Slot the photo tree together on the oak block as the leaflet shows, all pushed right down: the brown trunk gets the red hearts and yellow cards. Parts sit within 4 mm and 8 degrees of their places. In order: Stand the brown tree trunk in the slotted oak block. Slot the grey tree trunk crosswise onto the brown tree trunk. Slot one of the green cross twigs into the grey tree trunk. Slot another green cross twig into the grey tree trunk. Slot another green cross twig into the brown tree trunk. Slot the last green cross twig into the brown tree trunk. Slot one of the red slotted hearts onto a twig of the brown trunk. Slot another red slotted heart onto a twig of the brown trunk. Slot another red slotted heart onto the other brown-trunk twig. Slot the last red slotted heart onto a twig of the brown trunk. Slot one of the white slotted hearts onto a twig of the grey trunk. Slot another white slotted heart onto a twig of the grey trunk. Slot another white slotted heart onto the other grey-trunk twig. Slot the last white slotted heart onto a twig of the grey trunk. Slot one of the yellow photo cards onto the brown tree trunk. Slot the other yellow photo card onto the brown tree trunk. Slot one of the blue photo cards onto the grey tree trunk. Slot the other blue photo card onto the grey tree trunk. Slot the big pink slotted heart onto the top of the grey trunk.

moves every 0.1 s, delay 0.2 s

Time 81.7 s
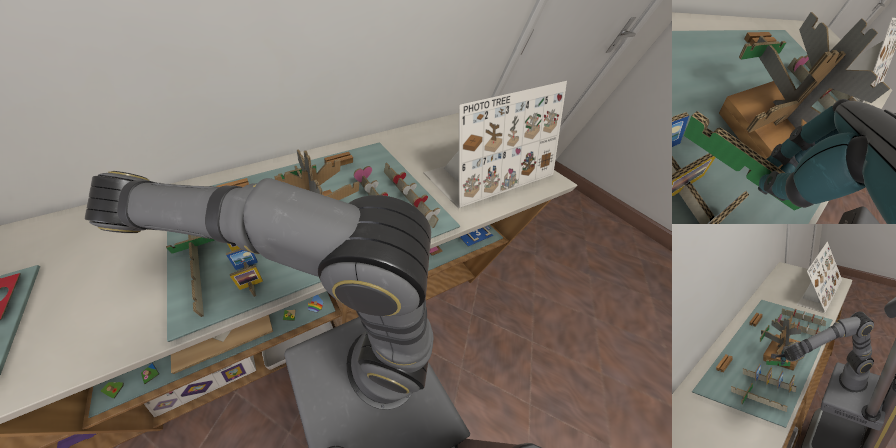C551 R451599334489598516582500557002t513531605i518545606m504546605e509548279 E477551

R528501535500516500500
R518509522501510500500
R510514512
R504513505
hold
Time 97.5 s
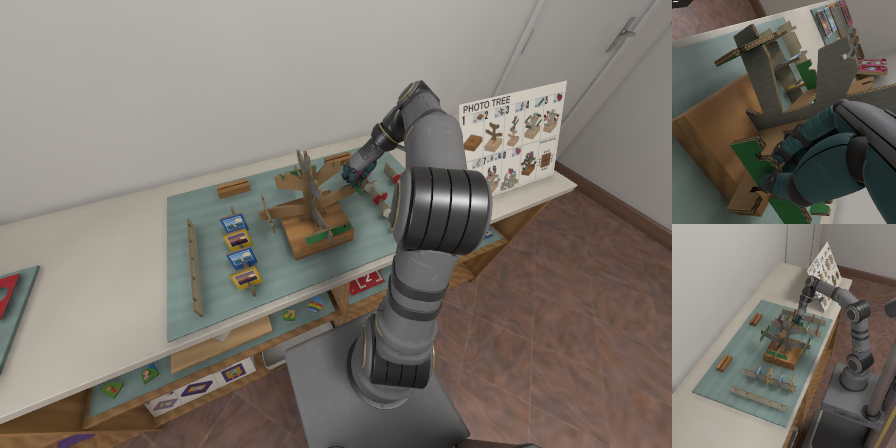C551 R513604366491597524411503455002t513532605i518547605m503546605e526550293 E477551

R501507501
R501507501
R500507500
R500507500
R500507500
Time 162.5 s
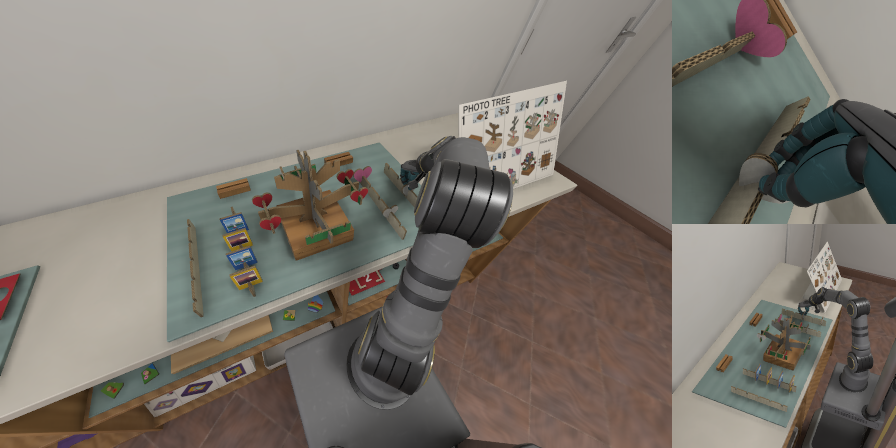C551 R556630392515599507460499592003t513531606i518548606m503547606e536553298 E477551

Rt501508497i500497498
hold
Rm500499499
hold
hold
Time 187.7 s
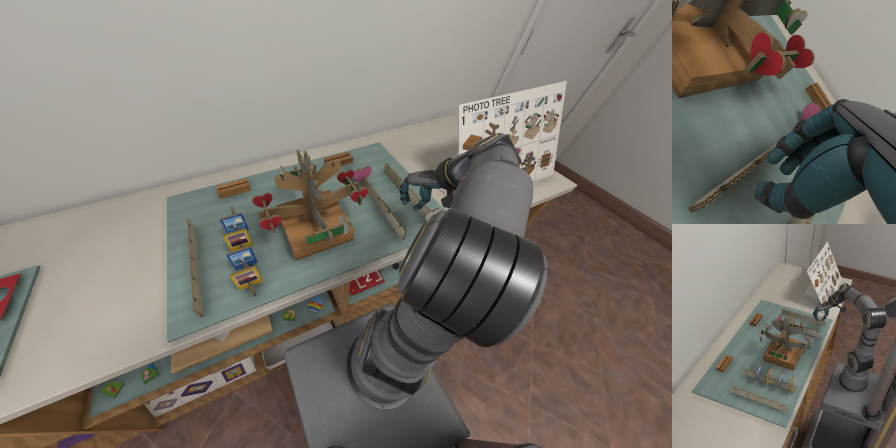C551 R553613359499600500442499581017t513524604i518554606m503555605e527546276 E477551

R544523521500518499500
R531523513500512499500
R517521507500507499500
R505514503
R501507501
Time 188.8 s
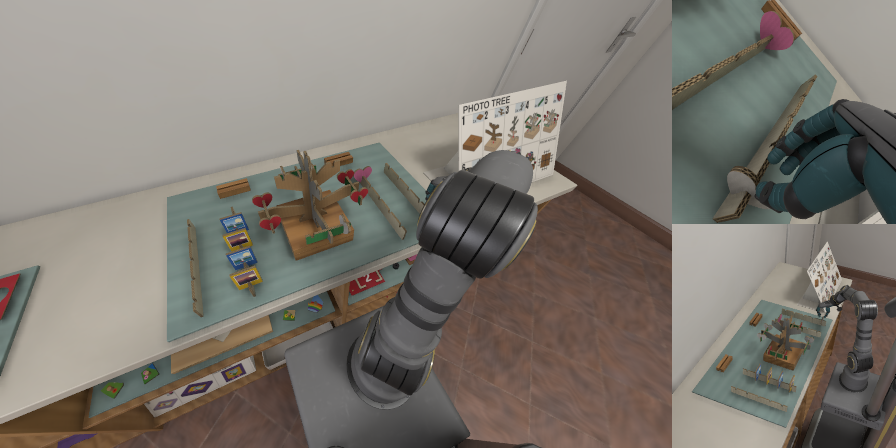C551 R568624365500600500460500592017t513524604i518554606m503555605e534549287 E477551

hold
R500506501
R501512500500501500500
R501517500
R501516500
R500512500
hold
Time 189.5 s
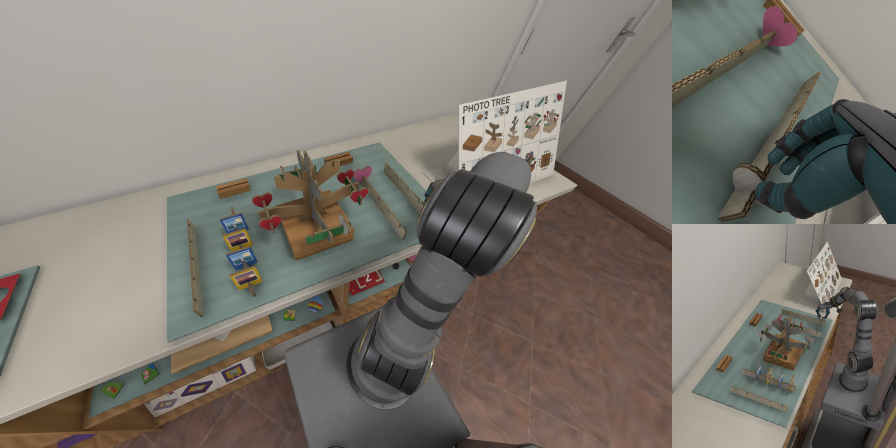C551 R568628365500600500461500592017t513524604i518554606m503555605e534549289 E477551

hold
Rt500501500i500496499m500498500
Rt500504500i500494499m500496500
Ri500494500
Rm500496500
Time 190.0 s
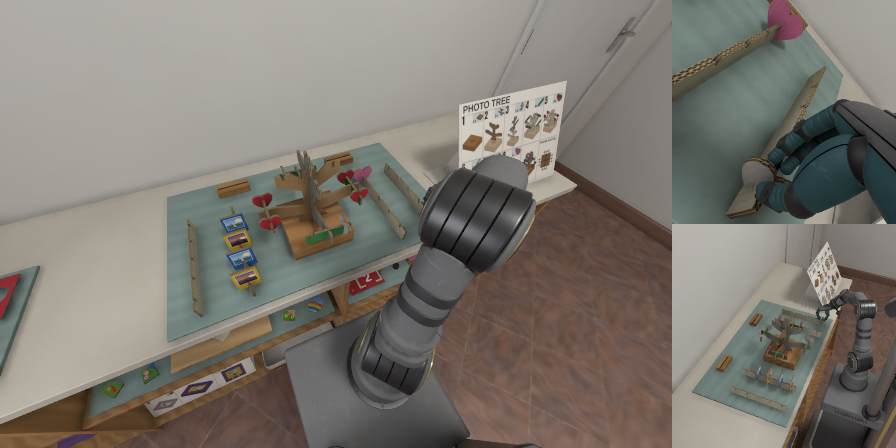C551 R568630365500600500461500592014t513525604i518551605m503553605e535550289 E477551

Rt500504500i500496500m500496500
Ri500494500m500496500
Rt500504500m500496500
Rt500504500m500495500
Rt500499500i500500499m500495500
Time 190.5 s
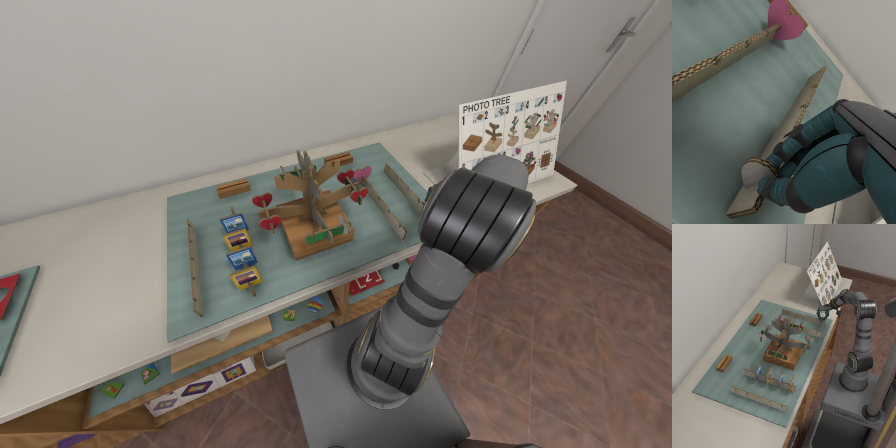C551 R568630365500600500461500592005t513529604i518545606m503548605e535549289 E477551

Rt500503499i500496499m501500500
Rt501506498i499494498m501500499
Rm501502499
Rt500507498m500499499
hold
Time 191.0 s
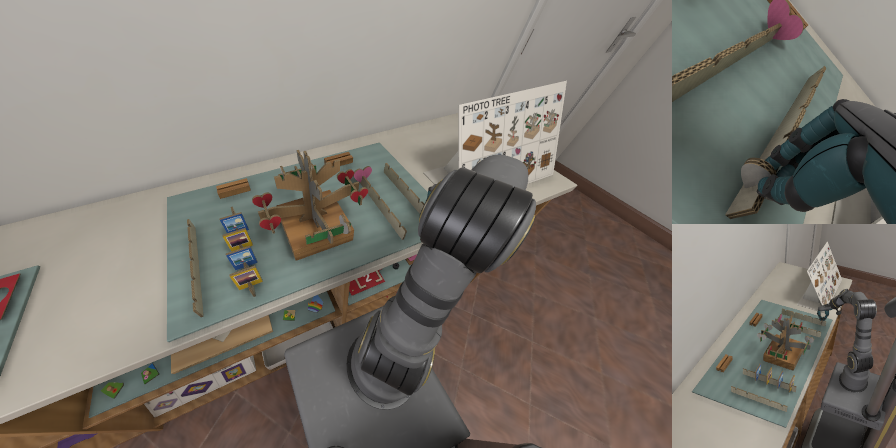C551 R568630365500600500461500592003t513529605i518544606m504546605e535549289 E477551

hold
R499500501
R499498502
R499491502
R499482501
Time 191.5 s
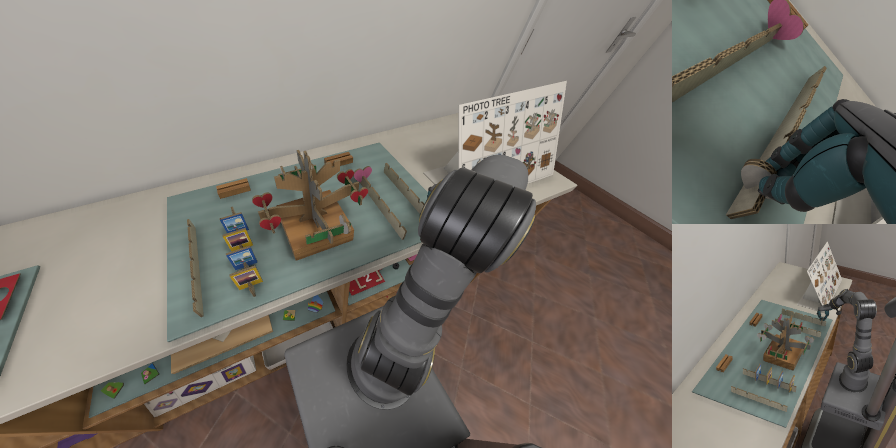C551 R568630365500600500461500592003t512529604i517544606m503546605e535549289 E477551

R497472499500499500500
R493466495500497500500
R481468485500491500500
R469473475500485500500
R458478466500480500500
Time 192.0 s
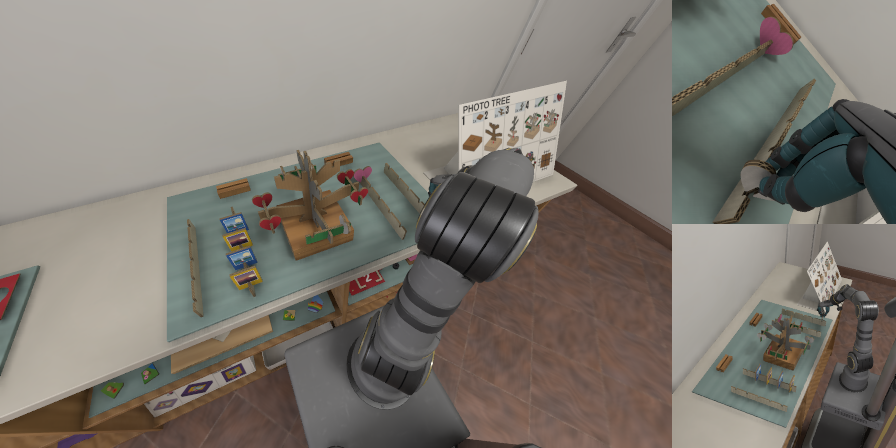C551 R564618363500600500456500590003t512529604i517544606m503546605e532548284 E477551

R453481462500478500500
R452482462500477501500
R452481464500477501500
R454480467499476501500e483502470
R454479470499476501500
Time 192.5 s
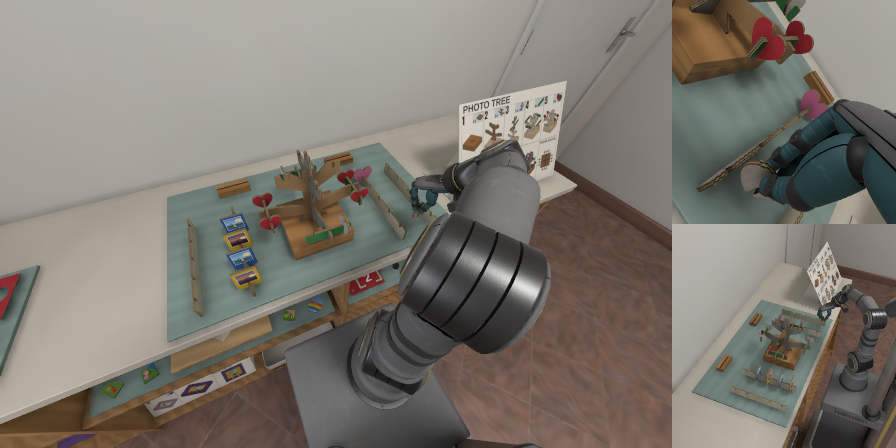C551 R547610349500600501432499574003t512529604i517544606m503546605e524546268 E477551

R457478473499476500500
R458476476499476501500
R459476478499477501500
R459477481499476501500
R460480483500477501500
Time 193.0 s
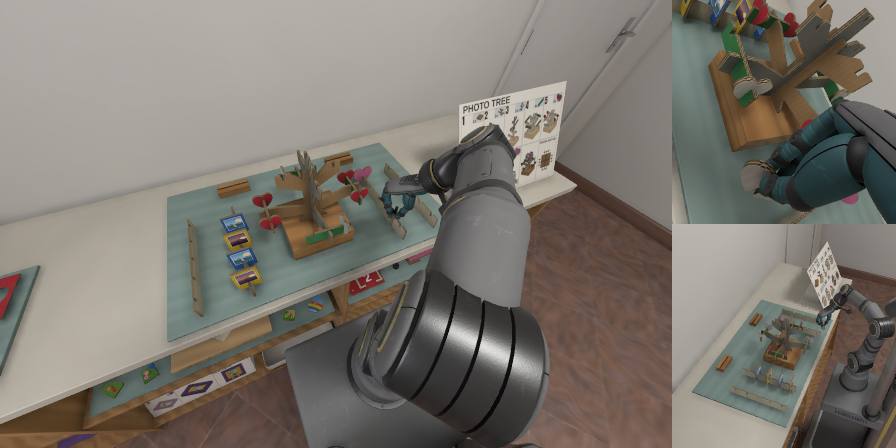C551 R528601337500600500411500546003t512529604i517544606m503546605e519548258 E477551

R461482485500476501500
R461486488500477501500
R462489490499477501500
R463492493499477501500
R463495495499477501500
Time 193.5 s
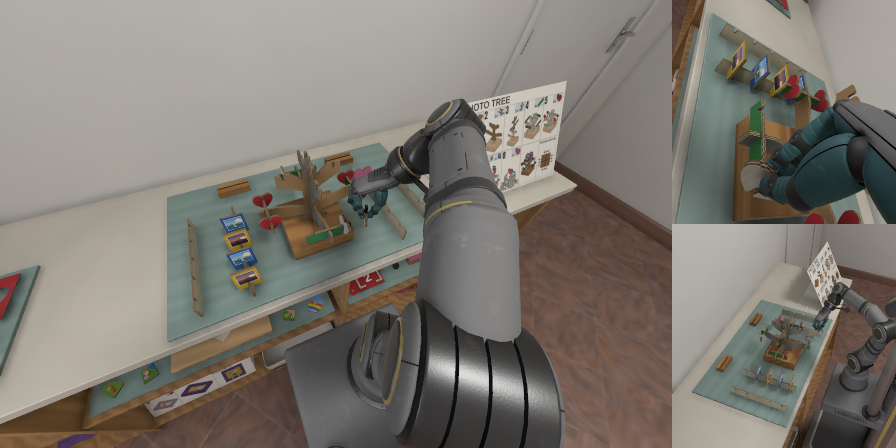C551 R510593330499600500401499510003t512529604i517544606m503546605e520549254 E477551

R464497497500477500500
R464500499500477500500
R465500499500477501500
R466502500500478501500
R471505500500481501500
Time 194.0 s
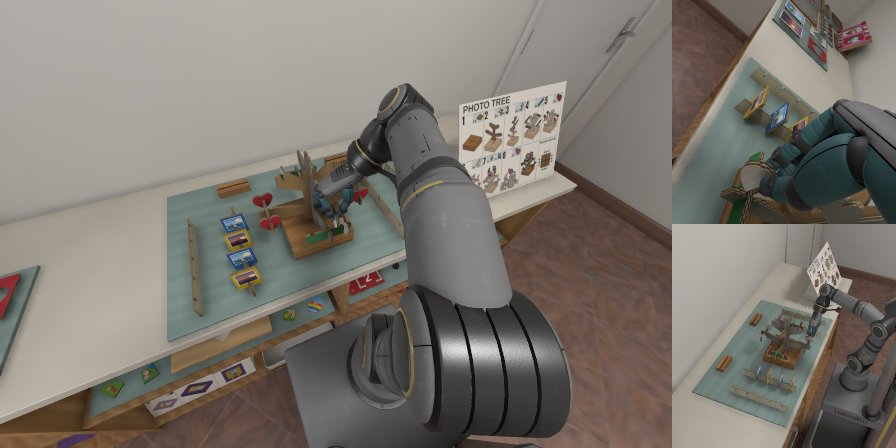C551 R496592329499600499402499479003t512529604i517544606m503546605e522548260 E477551

R477510501500485500500
R486515501500490500500
R492518501
R497514500t502506499
hold
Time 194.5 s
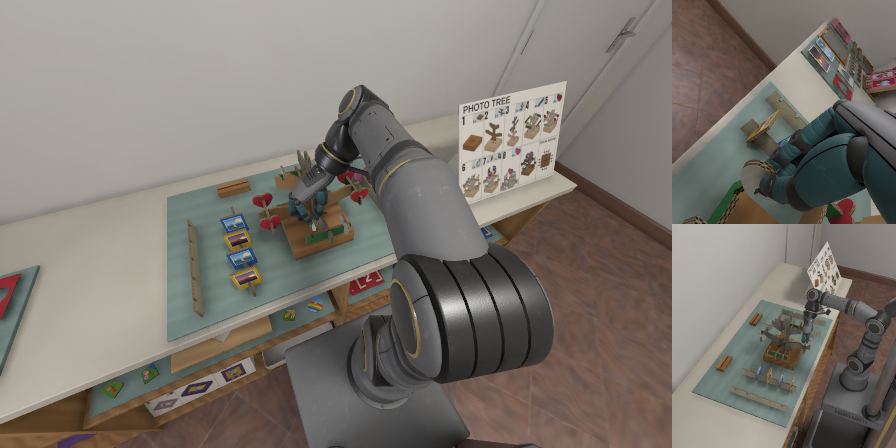C551 R487597329499600499409499459003t512529604i517544606m503546605e523547266 E477551

hold
hold
hold
R501500501499503500500
R501500502498507500500
R501501502497510500500
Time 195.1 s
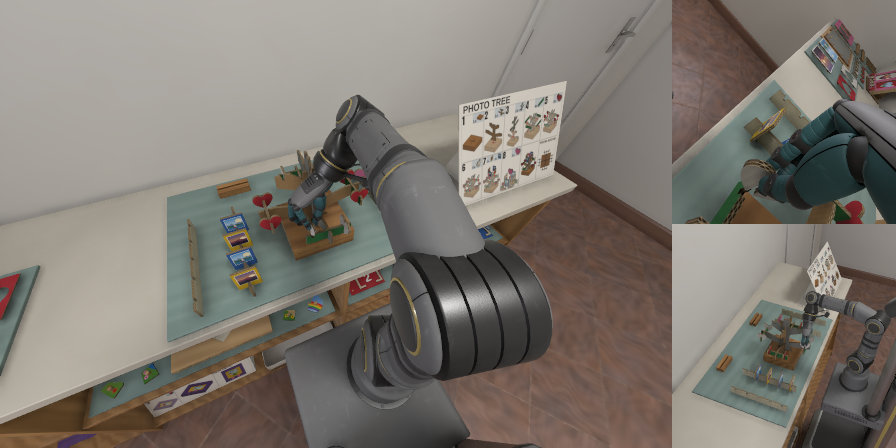C551 R486598328499600499409499460003t513530605i517544606m503546605e523547266 E477551

R501502502497511500500
R501504501
R501505501499504500500
R500506501
R500507501
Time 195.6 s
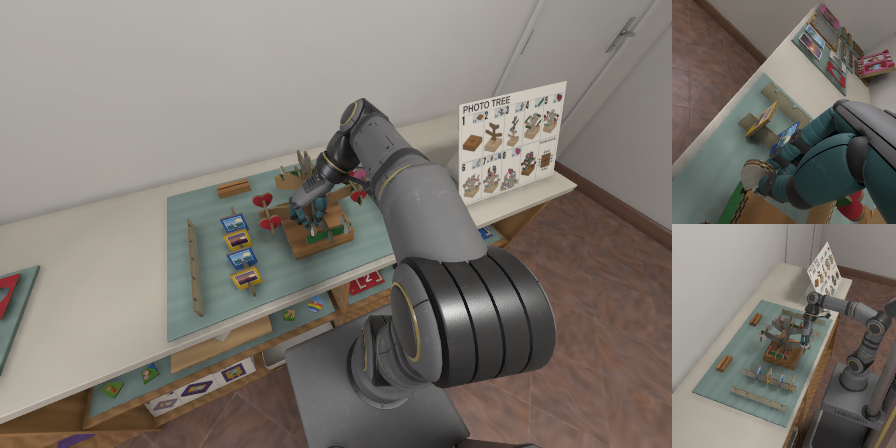C551 R487599329499600496404498471003t513530605i517544606m503546605e523547265 E477551

R500507501
R500507501
R500507501
R500507501
R500507500
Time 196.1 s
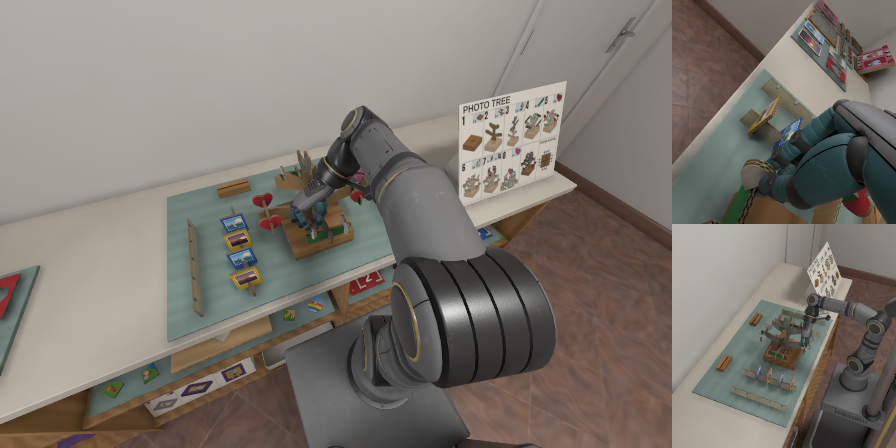C551 R487602329499600496404498471003t513530605i517544606m503546605e523547265 E477551

R500507500
R500507500
R500507501
R501507501
Rt500506498i500496499
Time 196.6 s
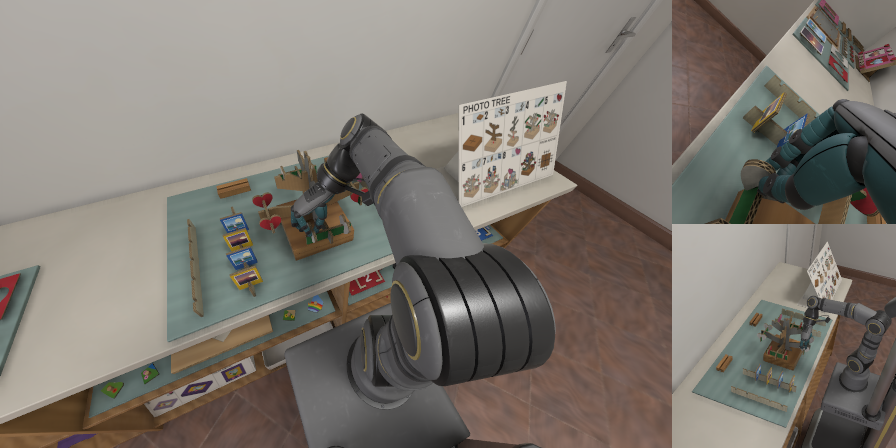C551 R486605329499600496404498471003t513530605i517544606m503546605e523547265 E477551

hold
R500500501
hold
hold
Rt500503499i500498499
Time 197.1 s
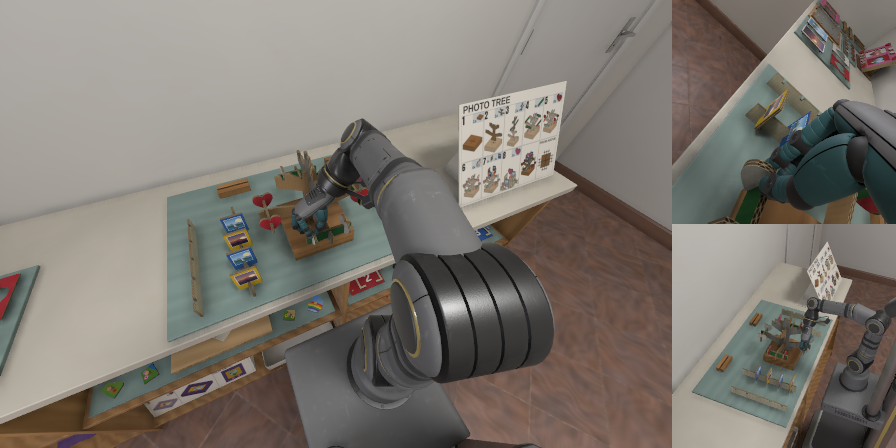C551 R487607329499600496404498471003t512530605i518544606m503546605e523547266 E477551

Rt500501500i500499500m500499500
Rt500499500i500501500m500501500
Rt500499500i500503501m500502500
Rt500498500i500505501m500503500
Rm500504500
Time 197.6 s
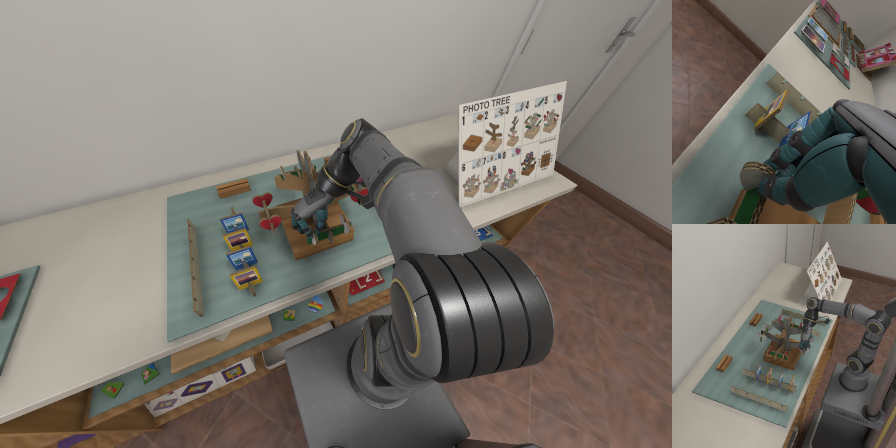C551 R487607329499600496404498471005t512528605i518543606m503547605e523547266 E477551

Rt501494499i500510500m500506500
Rt501497499i500511499
Rt501499500i500510500
Ri500504499
hold
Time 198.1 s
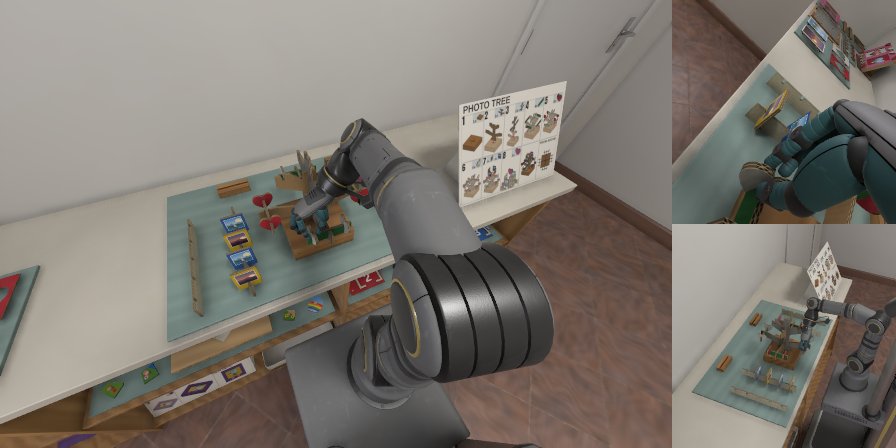C551 R487607329499600496404498471016t512524604i518552606m503553605e523547266 E477551

hold
R500492501
R500481502
R497467506499501500500
R493457513499504500500
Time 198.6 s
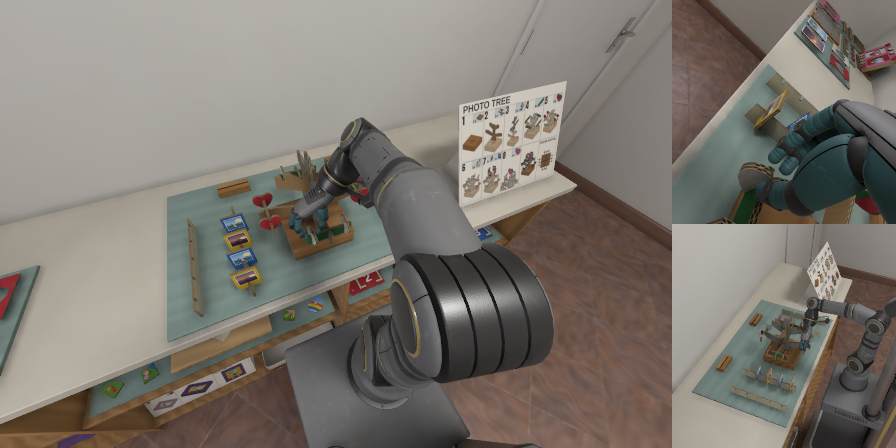C551 R486603329499600496404498471017t513525605i518554605m503554605e523547265 E477551

R486452526498508499500
R479453538498512499500
R472457546497516499500
R465463547497518500500
R457473541496521500500
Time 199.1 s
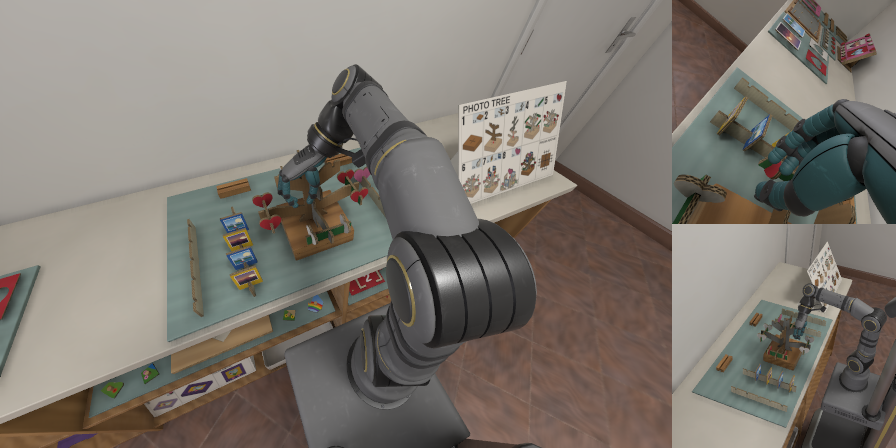C551 R480586340500600493401499483017t513525605i518554605m503554605e522546275 E477551

R448485534496522500500
R440499523496523500500
R436510515496524501500
R433518508496524501500
R433522506496524502500
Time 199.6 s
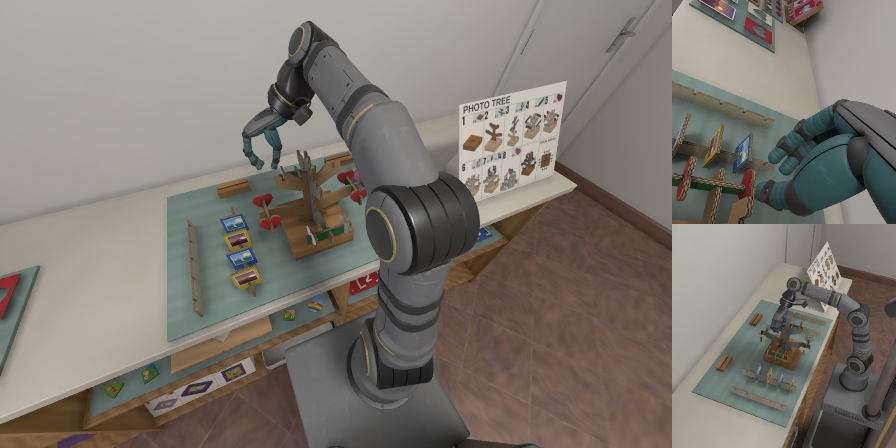C551 R459580353498599487401500515017t513525605i518554605m503554605e519549289 E477551

R432523504497524502500
R434524504497524502500
R437524502497524502500
R444525500497523503500
R458525496497523503500
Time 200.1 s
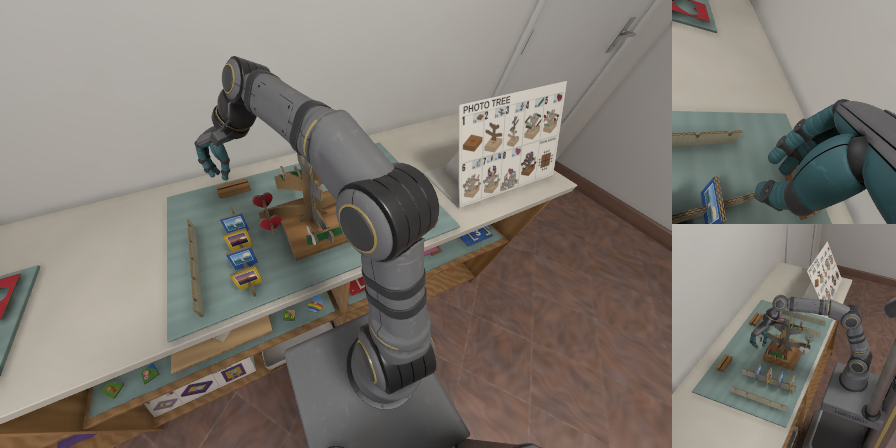C551 R431589355491598483412500548017t513525605i518554605m503554605e511552295 E477551

R474526491497524503500
R495527486497524503500
R512528481497524503500
R530528477497523504500
R541529474497523504500
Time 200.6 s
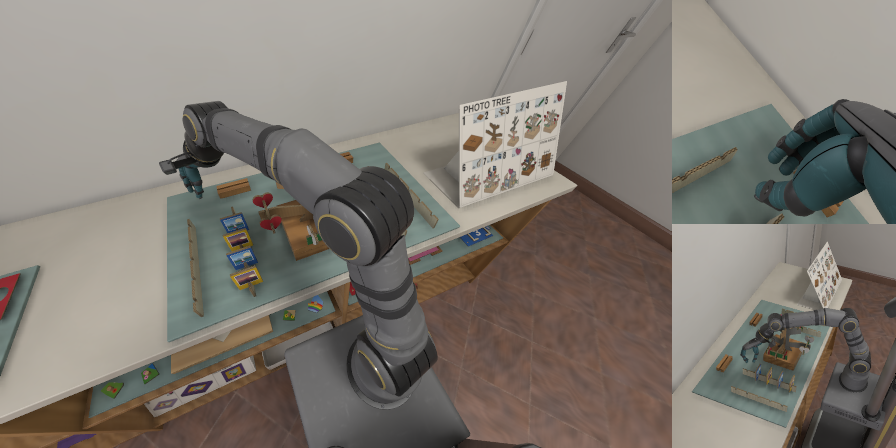C551 R422602350480597484437500577017t513525605i518554605m503554605e509551290 E477551

R544530474498521503500
R540531477498518502500
R527530485499512501500
R515525492
R506517498
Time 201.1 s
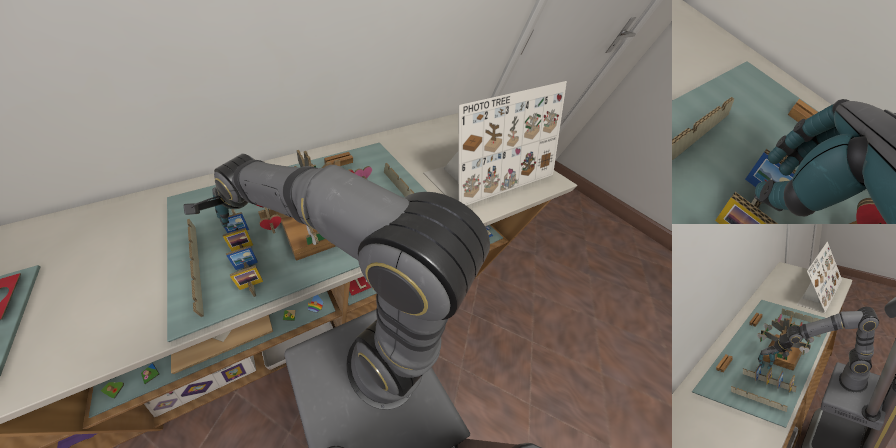C551 R436613341472595487458500591017t513525605i518554605m503554605e519547276 E477551

R502508500499501500500
hold
hold
hold
R500504501
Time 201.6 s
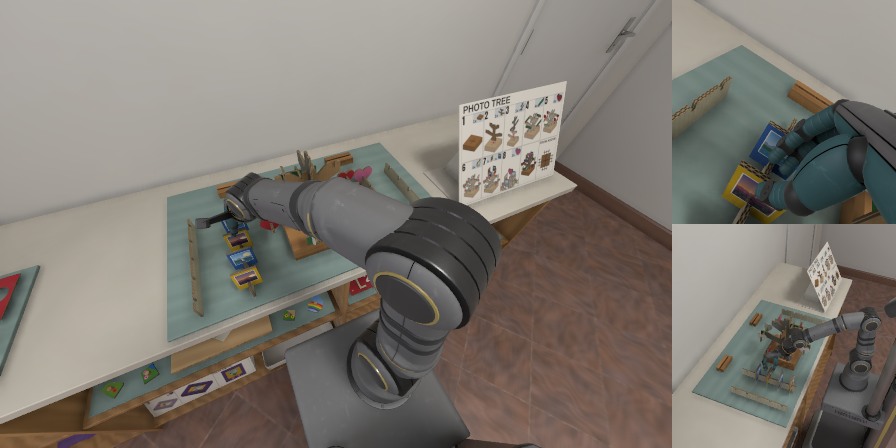C551 R437617340471595487461500592017t513525605i518554605m503554605e520547275 E477551

R500509502
R501516502500501500500
R501520502
R501519501
R500516500
hold
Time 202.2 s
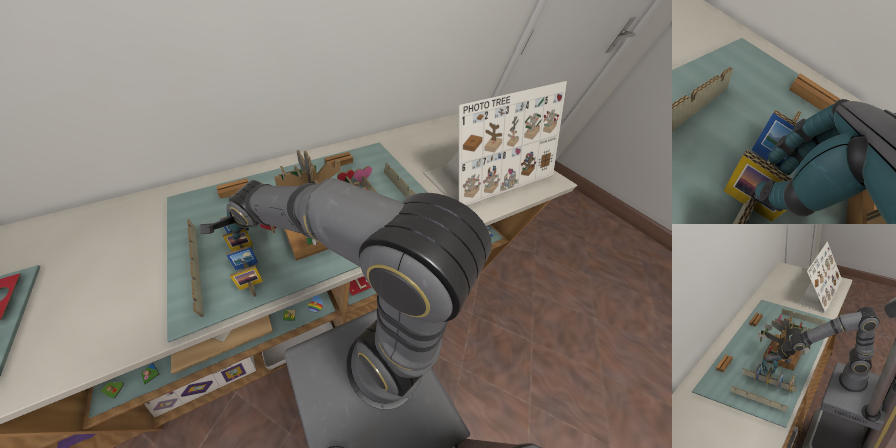C551 R437624341471595488461500592017t513525605i518554605m503554605e518547277 E477551

R500504500
hold
R501500501t500504500i500497500m500498500
Rt500507500i500495500m500496500
Ri500495500m500496500
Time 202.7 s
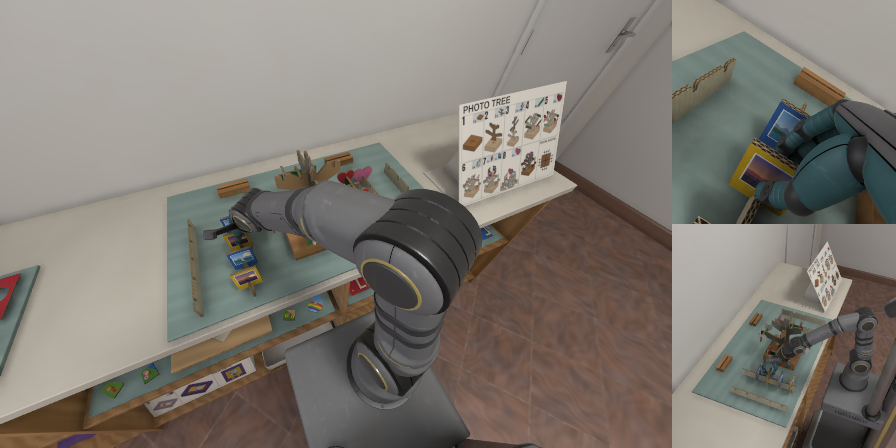C551 R437626340471595488461500592016t513525605i518554605m503554605e517547278 E477551

Rt500506500i500494500m500495500
Rt500506500i500494500m500495500
Rt500506500i500494500
Rt500503499i500498499m500499500
Rt500507497i500496498
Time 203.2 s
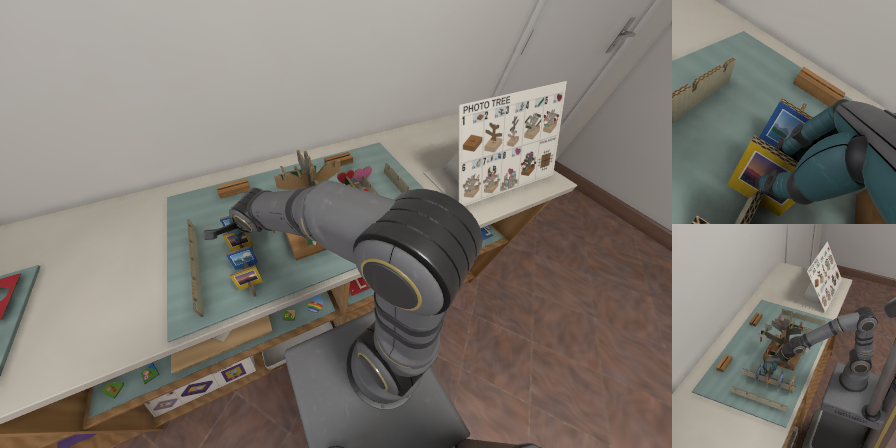C551 R437626340471595488461500592003t513532606i518547606m503548606e517547278 E477551

Rm500499499
hold
Rt501506498
hold
hold
hold
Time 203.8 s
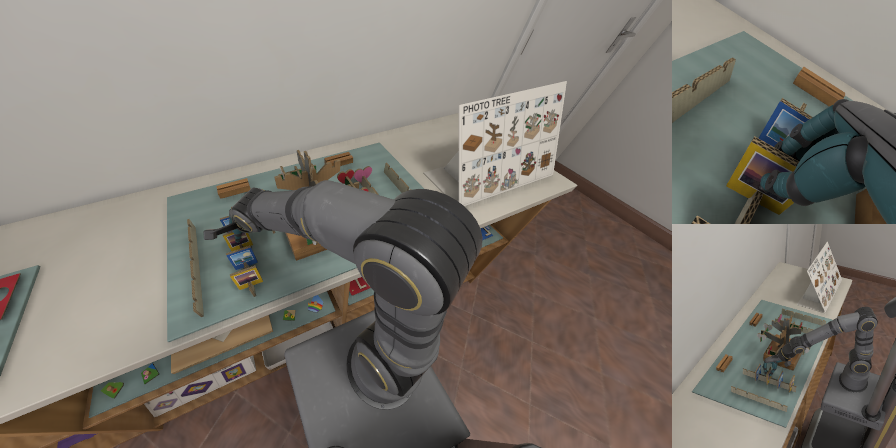C551 R437626340471595488461500592003t512532605i518547606m503548605e517547278 E477551

R501498500
R501491500
R501482500
R500472502500501500500
R499465505500503500500
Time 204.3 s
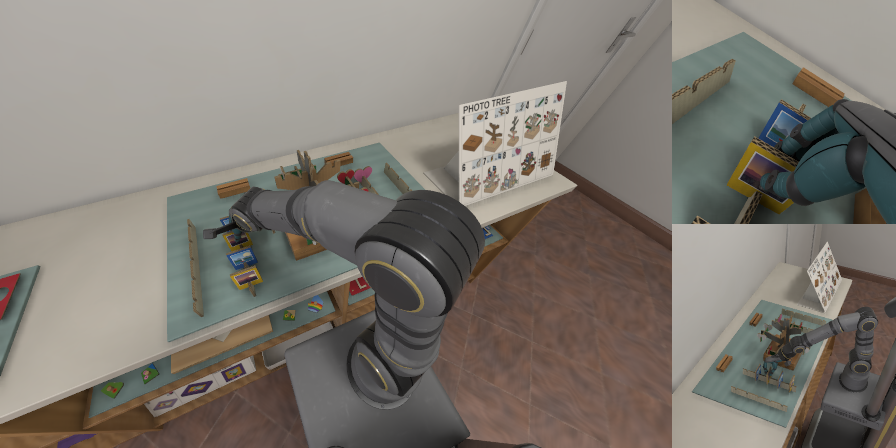C551 R438624340471595488461500592003t513532605i518547606m503548605e518547277 E477551

R496461511500508500500
R493460518500513500500
R490462524500518500500
R488463527500521500500
R488463529500522500500
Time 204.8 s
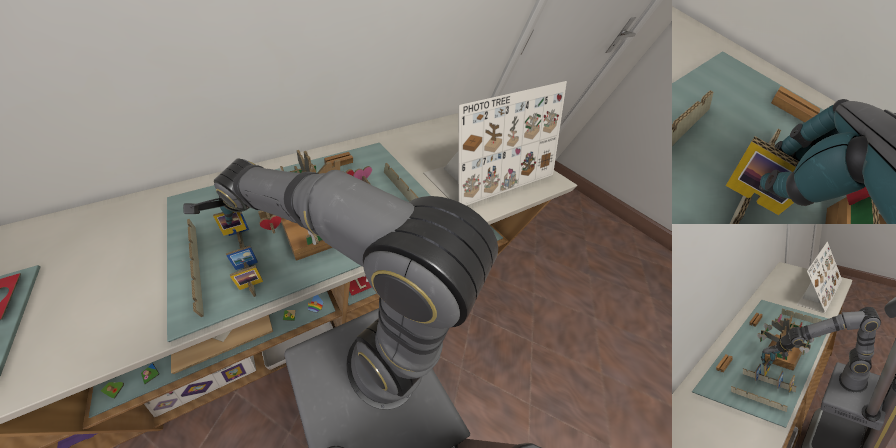C551 R435608345470595491474500596003t513532605i518547606m503548605e518547277 E477551

R489463528500523500500
R493465526500523500500
R496467522500523500500
R501469518501523500500
R506471514501523500500
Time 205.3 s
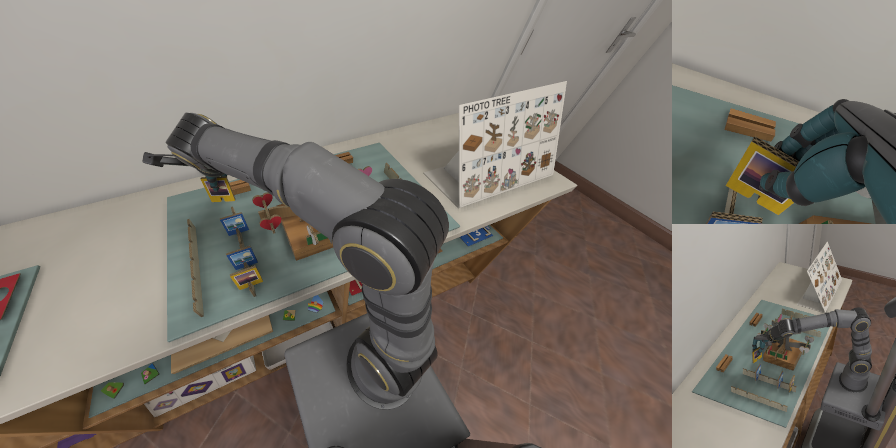C551 R431593357469595501507501600003t513532605i518547606m503548605e511549285 E477551

R511474509501523500500
R516476505500523500500
R520479500500522500500
R524481497500522500500
R528483493500522500500
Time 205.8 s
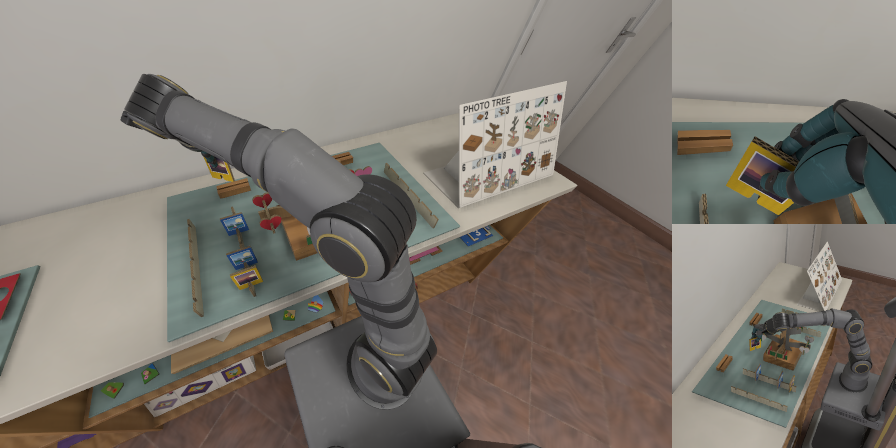C551 R437581361472595513543500590003t513532605i518547606m503548605e506551288 E477551

R531483492500523499500
R532484490500523499500
R532484490500523499500
R531484490499523500500
R532484491499523500500t502506499m500497499
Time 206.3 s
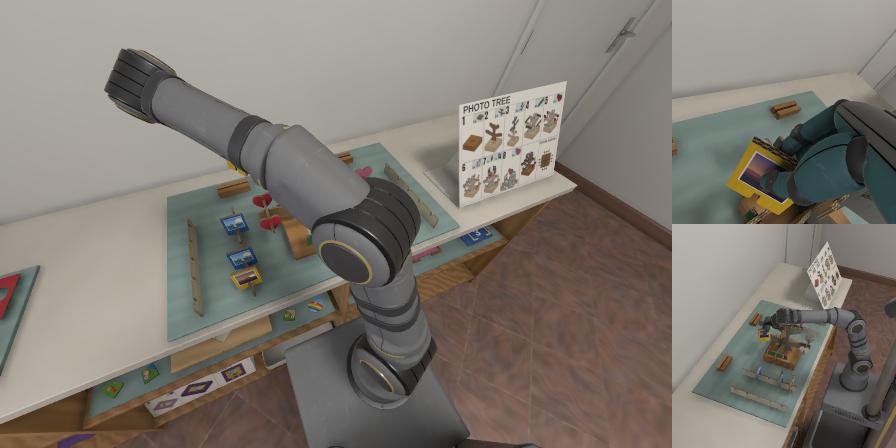C551 R450574357478595522570500571003t513532605i518547606m503548605e508550285 E477551

R535486492500523500500
R538488494500522500500
R539496497500519500500
R536504500500515500500
R526513502500510499500
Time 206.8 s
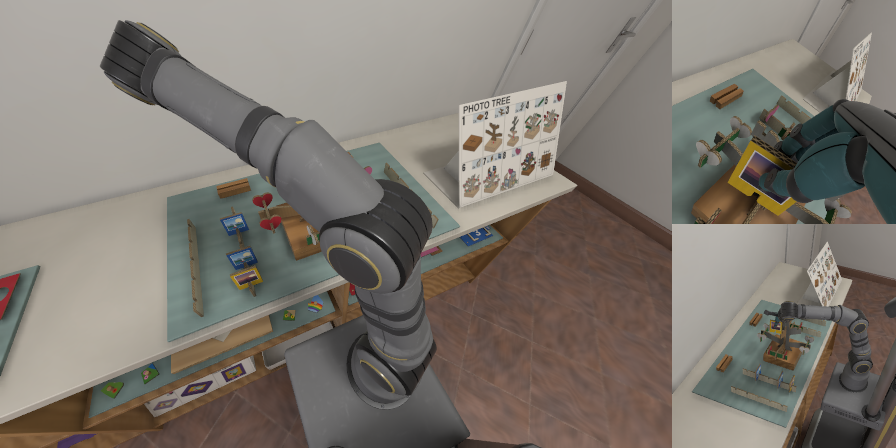C551 R465569354485595527589501546002t513532605i518547606m503547605e510549283 E477551

R515516502
R506513501
hold
hold
R500500501
